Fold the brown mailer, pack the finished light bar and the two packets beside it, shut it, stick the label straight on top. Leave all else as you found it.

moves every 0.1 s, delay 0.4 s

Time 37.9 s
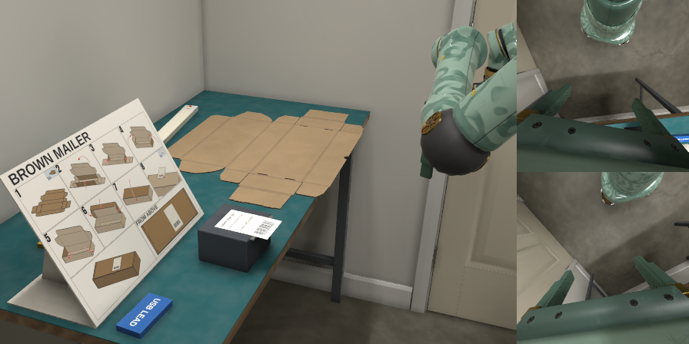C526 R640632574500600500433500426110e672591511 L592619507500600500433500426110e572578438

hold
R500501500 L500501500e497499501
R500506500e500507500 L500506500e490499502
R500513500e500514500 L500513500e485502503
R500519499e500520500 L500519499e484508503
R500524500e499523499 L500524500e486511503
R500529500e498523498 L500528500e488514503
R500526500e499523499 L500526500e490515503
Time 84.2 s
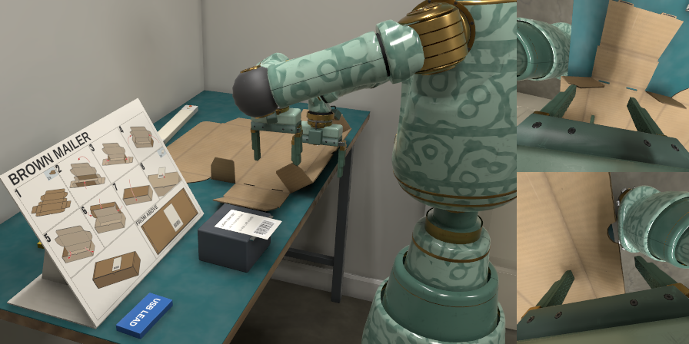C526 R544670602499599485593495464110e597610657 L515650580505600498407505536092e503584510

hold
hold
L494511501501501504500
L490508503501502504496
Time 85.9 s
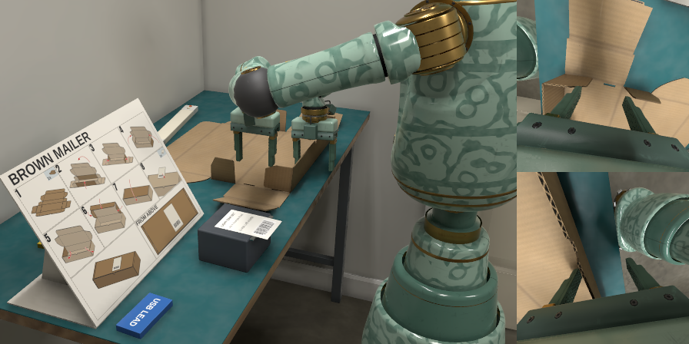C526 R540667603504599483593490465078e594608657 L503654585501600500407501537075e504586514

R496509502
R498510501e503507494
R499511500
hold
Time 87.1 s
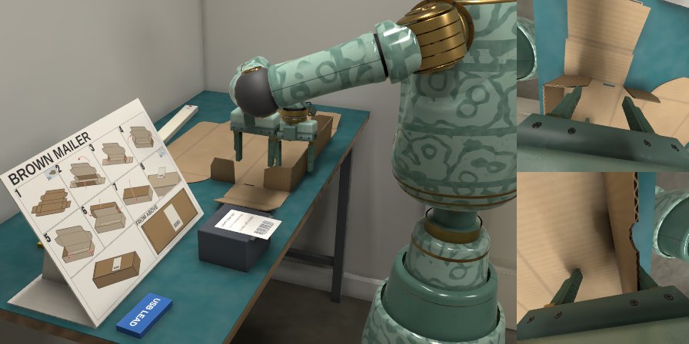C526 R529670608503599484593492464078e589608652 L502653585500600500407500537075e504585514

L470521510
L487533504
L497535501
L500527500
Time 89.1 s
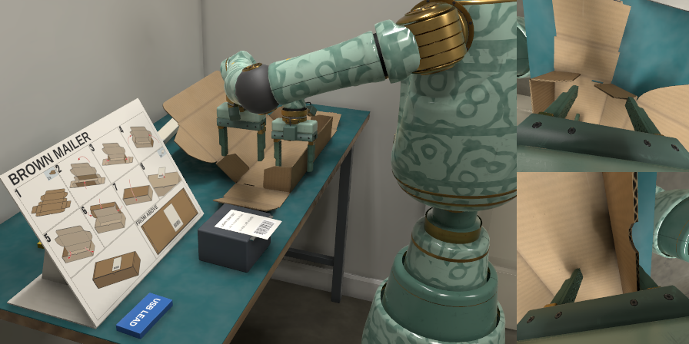C526 R529670608503599484593492464077e589608652 L496651587503600500407503536085e504585516

hold
hold
R500508500 L501508499
hold
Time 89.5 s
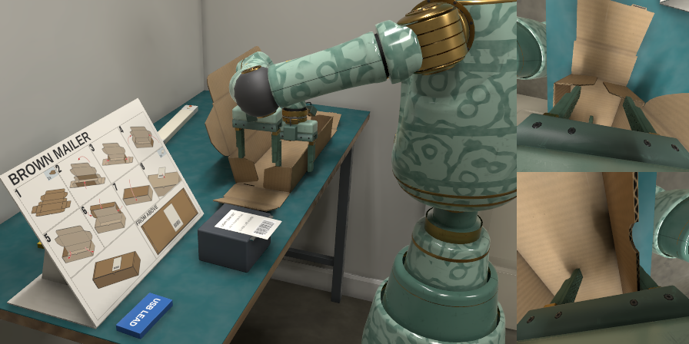C526 R529670608503599485593492464078e589608652 L505651584503600499407503536077e504585513

L501508499499500497491
L502508499500500499500
R500505500 L504509499501500502480
R500491499 L503507500
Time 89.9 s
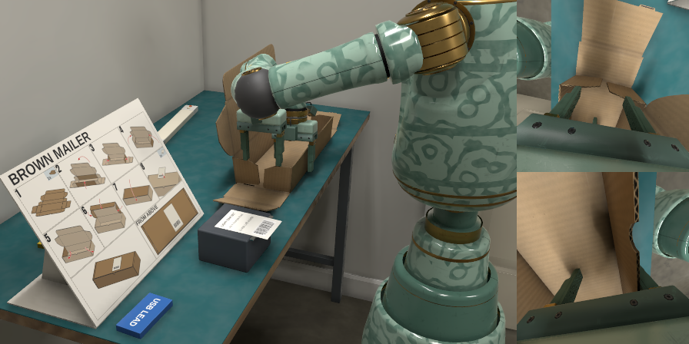C526 R529670608502599485593492464078e589608652 L507652583504600499407504536076e504586513

R500474499 L502505501
R500454498
R501444499499501499494
R504450512499506500500
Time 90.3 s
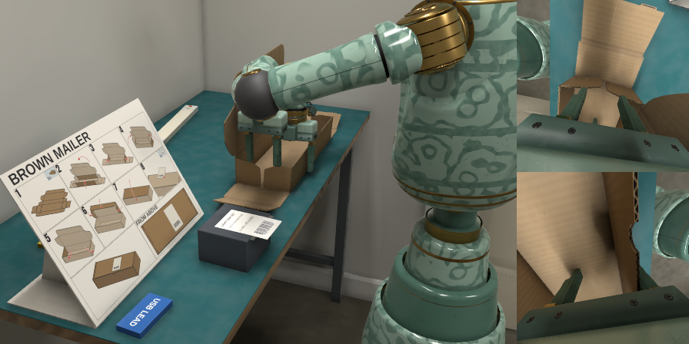C526 R529670608503599485593492464077e589608652 L508653583501600500407501536055e504587512

R508462529498513501489
R513480549497522502500
R516493563497527503490
R518500569497530504500
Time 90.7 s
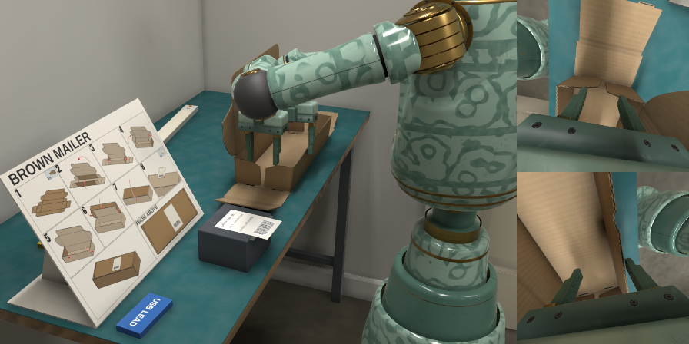C526 R528654607503599484593491464072e586601657 L507653584501600499407501536055e504586512

R518501570497530504489
R517501570497530504500e554493520
R517501570497530504489
R518502570497530504500
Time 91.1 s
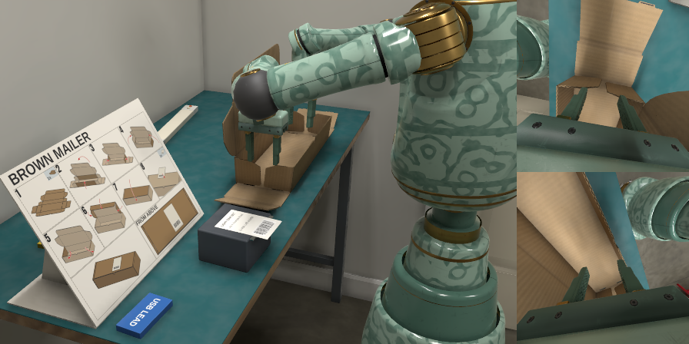C526 R533644625495598481580492440051e598594671 L508653584502600499407502536055e504586512

R518501571497530504490
R517501571497530505500
R517502570497530505490
R517509568498529504500
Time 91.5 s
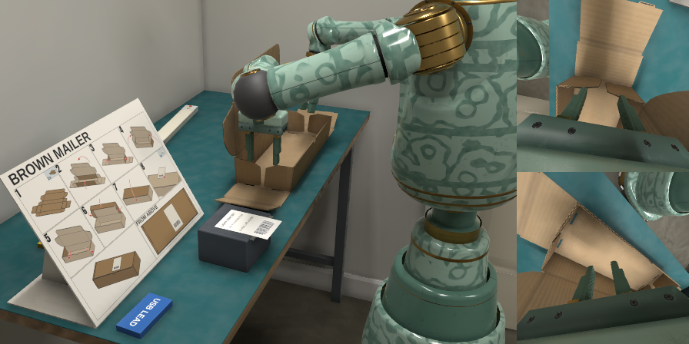C526 R540644654481596482547493412029e620591680 L508653584502600499407502536055e504586512

R516517565498527504500
R514527555498523503500
R512533544499519503492
R508530530500513502500
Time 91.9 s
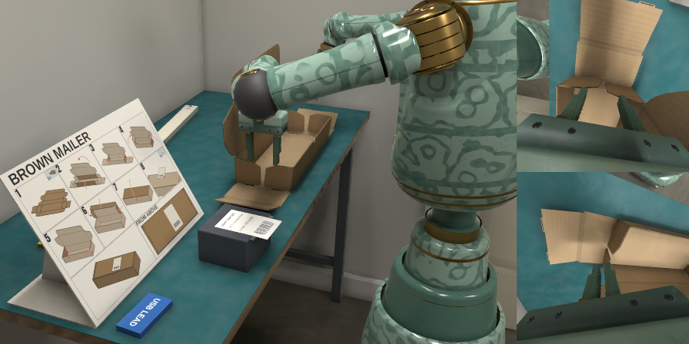C526 R547645684468594489506490401008e635585683 L508653584502600499407502536055e504586512

R505521520500509501500
R502512511500505501500
R500507505
R500503501500501500500
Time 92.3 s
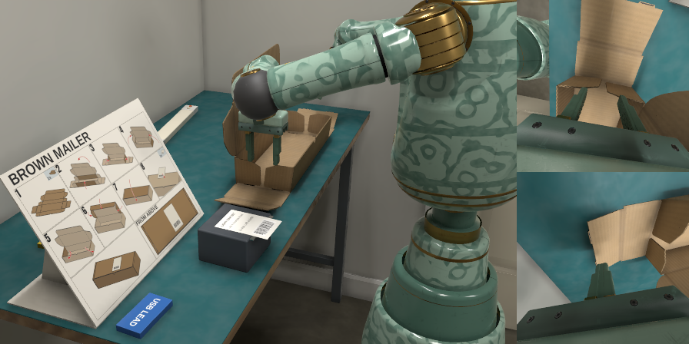C526 R552655707462592498473487405000e638586682 L508653584502600499407502536055e504586512

hold
hold
hold
R493511499500499502500 L502507498500500500496
